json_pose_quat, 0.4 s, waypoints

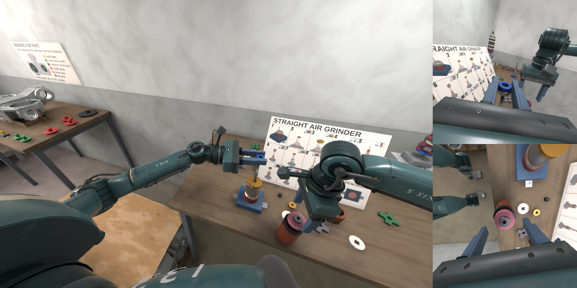R 386 -135 153, 0 0 -100, 99 14 0, 75. L 478 2 247, 21 -98 0, -98 -21 0, 27. Base. Camera 111 28 558, 75 26 -61, 33 -95 0
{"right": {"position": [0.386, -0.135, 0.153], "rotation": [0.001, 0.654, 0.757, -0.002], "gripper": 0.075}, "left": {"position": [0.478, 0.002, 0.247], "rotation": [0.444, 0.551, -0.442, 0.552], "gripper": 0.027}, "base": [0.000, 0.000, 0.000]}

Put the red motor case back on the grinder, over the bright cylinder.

{"right": {"position": [0.386, -0.134, 0.153], "rotation": [0.002, 0.309, 0.951, -0.001]}, "left": {"position": [0.478, 0.003, 0.247], "gripper": 0.000}}
